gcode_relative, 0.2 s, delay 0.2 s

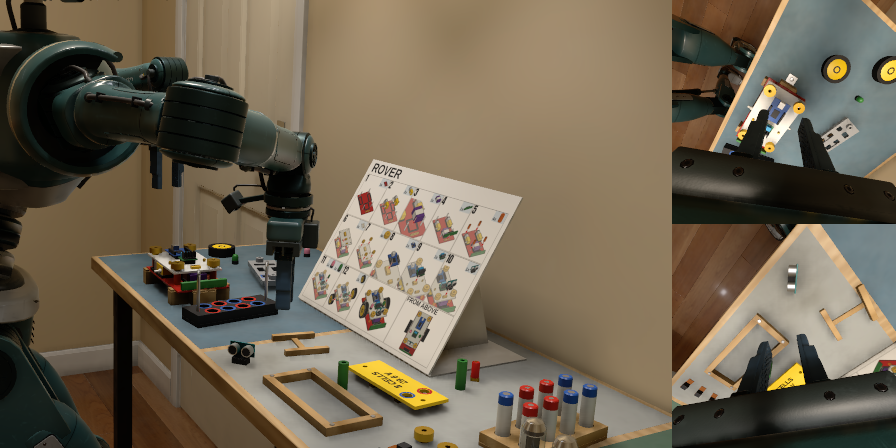R 311 -328 115, -1 -1 -100, 52 85 -1, 32. L 308 205 198, 0 0 -100, 94 34 0, 37. Base. Camera -215 -1394 471, 48 85 -20, 87 -48 5

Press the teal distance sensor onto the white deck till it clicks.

T1 G91 G1 X-25.2 Y16.9 Z-14.1 A0.0 B0.0 C-2.3 S31.7
T2 G91 G1 X-5.7 Y53.1 Z4.0 A-0.3 B0.0 C10.9 S36.7
